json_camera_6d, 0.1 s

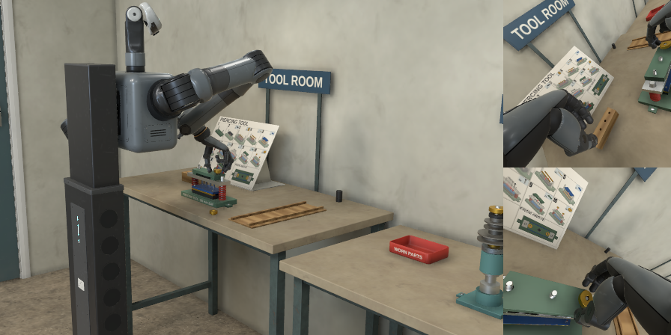R -131 3 2233, -1 98 21, 96 -5 28, 41, tips 17 18 124, 26 76 125, 6 75 125, -13 40 66. L -330 -137 2508, -1 98 20, -98 3 -21, 18, tips 17 -29 124, 25 -64 125, 6 -64 125, -13 -40 67. Base. Camera 1393, 1 -98 -20
{"right": {"position": [-0.131, 0.003, 2.233], "rotation": [-0.281, -0.203, 0.938, 0.960, -0.048, 0.277], "gripper": 0.041, "thumb": [0.017, 0.018, 0.124], "index": [0.026, 0.076, 0.125], "middle": [0.006, 0.075, 0.125], "ring": [-0.013, 0.040, 0.066]}, "left": {"position": [-0.330, -0.137, 2.508], "rotation": [0.210, 0.197, -0.958, -0.978, 0.031, -0.208], "gripper": 0.018, "thumb": [0.017, -0.029, 0.124], "index": [0.025, -0.064, 0.125], "middle": [0.006, -0.064, 0.125], "ring": [-0.013, -0.040, 0.067]}, "base": [0.000, 0.000, 0.000]}

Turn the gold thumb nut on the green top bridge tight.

{"right": {"position": [-0.132, 0.002, 2.232], "rotation": [-0.679, -0.162, 0.716, 0.734, -0.131, 0.667], "gripper": 0.041, "thumb": [0.017, 0.018, 0.124], "index": [0.026, 0.076, 0.125], "middle": [0.006, 0.076, 0.125], "ring": [-0.013, 0.040, 0.067]}, "left": {"position": [-0.330, -0.137, 2.508], "rotation": [0.210, 0.198, -0.957, -0.978, 0.030, -0.208], "gripper": 0.018, "thumb": [0.017, -0.029, 0.124], "index": [0.025, -0.064, 0.125], "middle": [0.006, -0.064, 0.125], "ring": [-0.013, -0.040, 0.067]}, "base": [0.000, 0.000, 0.000]}
